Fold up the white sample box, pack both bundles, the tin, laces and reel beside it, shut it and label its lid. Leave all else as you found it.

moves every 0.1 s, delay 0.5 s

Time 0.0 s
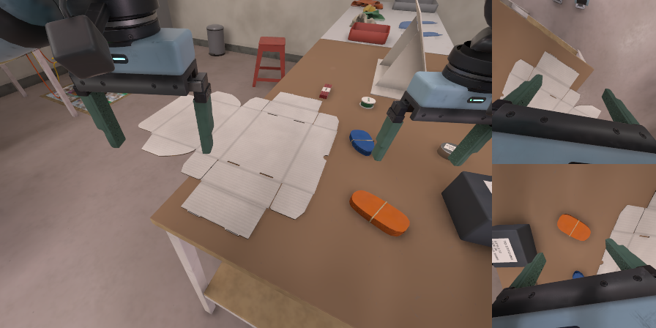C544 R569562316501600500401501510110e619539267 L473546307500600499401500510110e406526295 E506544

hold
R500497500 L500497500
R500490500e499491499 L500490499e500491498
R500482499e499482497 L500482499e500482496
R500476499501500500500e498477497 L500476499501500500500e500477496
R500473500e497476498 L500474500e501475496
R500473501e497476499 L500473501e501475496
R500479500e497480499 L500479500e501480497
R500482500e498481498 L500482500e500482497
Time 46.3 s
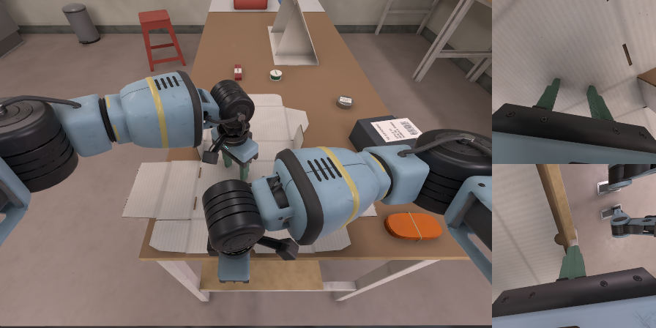C551 R497621283500600500499500400000e572562297 L494620339500600500430500571050e430551300 E500552

hold
R500500507
R500498507
R500494507
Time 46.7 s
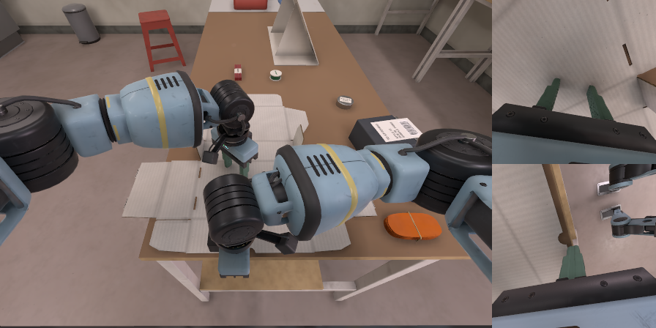C551 R496621284500600499500499400000e572562297 L494620340500600500430500571050e430551300 E500552

R500490506
R500487507
R500485509 L499512499500500500500
R500481512502501500500
R500478516505501500500
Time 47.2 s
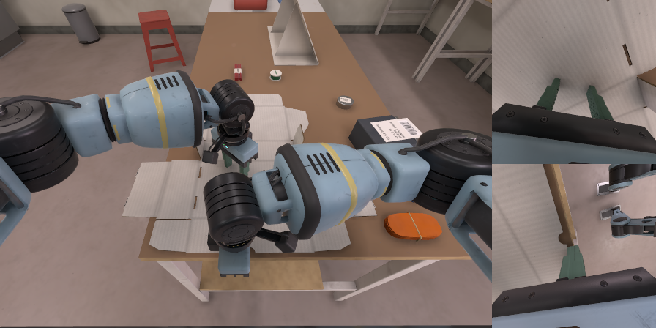C551 R496620284500600499500499400000e572561297 L494620340500600500430500571050e430551300 E500552

R500478521510501501500
R500480526514500501500
R501485529517500500500e499479503
R501491531519501500500
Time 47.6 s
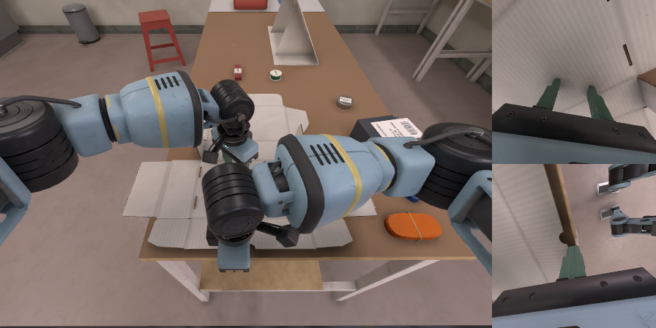C551 R496615285500600499500499400000e573558298 L494620340501600501430500571050e429551300 E500552

R501497531520501500500
R501503530520501499500
R500505529520501499500
R500508528519500500500
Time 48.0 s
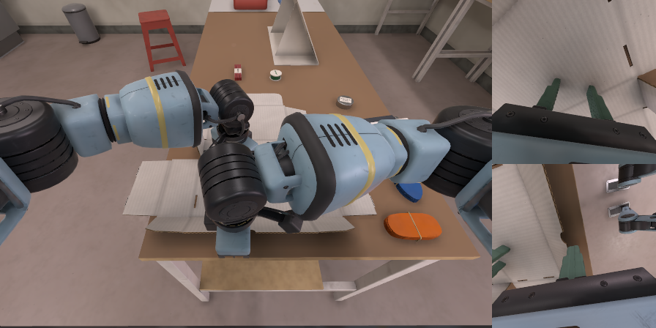C551 R496605294500599516500516401000e572551300 L494620340501600501430500571050e429551300 E500552

R500510527519500500500
R500514526518500500500
R500519523516500500500
R500521520513500500500
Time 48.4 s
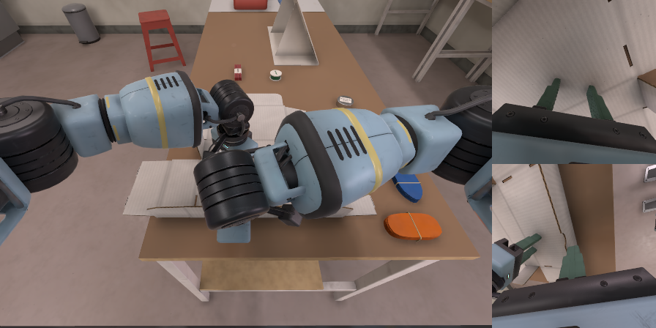C551 R497605305501590544499544410000e571547300 L494620340501600501430500571050e429551300 E500552

R500515512507500500500e495504500
Re498501500
hold
hold
